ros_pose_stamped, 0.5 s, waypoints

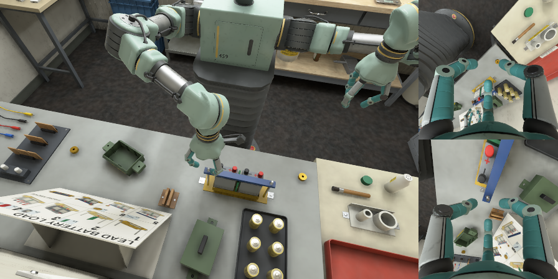R 529 -9 169, 0 0 -100, 98 -20 0, 46, tips 0 -31 147, 27 15 146, -27 15 147. L 286 388 300, 0 0 -100, 26 96 0, 46, tips 0 31 146, 26 -15 146, -27 -16 146. Base. Camera 859 58 776, -56 -11 -82, -22 98 2
right_pose: {position: {x: 0.5286, y: -0.0094, z: 0.1692}, orientation: {x: -0.775, y: -0.632, z: 0.000, w: 0.001}}
right_gripper: {position: 0.0459}
right_thumb: {thumb_x: 0.0000, thumb_y: -0.0309, thumb_z: 0.1467}
right_index: {index_x: 0.0269, index_y: 0.0154, index_z: 0.1463}
right_middle: {middle_x: -0.0269, middle_y: 0.0154, middle_z: 0.1465}
left_pose: {position: {x: 0.2863, y: 0.3876, z: 0.2997}, orientation: {x: -0.133, y: -0.991, z: 0.002, w: 0.000}}
left_gripper: {position: 0.0456}
left_thumb: {thumb_x: 0.0000, thumb_y: 0.0308, thumb_z: 0.1465}
left_index: {index_x: 0.0263, index_y: -0.0151, index_z: 0.1462}
left_middle: {middle_x: -0.0271, middle_y: -0.0158, middle_z: 0.1461}
base: {forward: 0.0000, left: 0.0000, turn_left: 0.000}

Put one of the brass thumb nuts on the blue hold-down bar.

right_pose: {position: {x: 0.5205, y: -0.2081, z: 0.1357}, orientation: {x: -0.886, y: -0.464, z: 0.002, w: 0.000}}
right_gripper: {position: 0.0461}
right_thumb: {thumb_x: 0.0000, thumb_y: -0.0310, thumb_z: 0.1467}
right_index: {index_x: 0.0269, index_y: 0.0156, index_z: 0.1463}
right_middle: {middle_x: -0.0265, middle_y: 0.0151, middle_z: 0.1464}
left_pose: {position: {x: 0.2857, y: 0.3884, z: 0.2995}, orientation: {x: -0.133, y: -0.991, z: 0.002, w: 0.000}}
left_gripper: {position: 0.0455}
left_thumb: {thumb_x: 0.0000, thumb_y: 0.0309, thumb_z: 0.1465}
left_index: {index_x: 0.0264, index_y: -0.0151, index_z: 0.1461}
left_middle: {middle_x: -0.0272, middle_y: -0.0158, middle_z: 0.1460}
base: {forward: -0.0001, left: 0.0000, turn_left: 0.000}
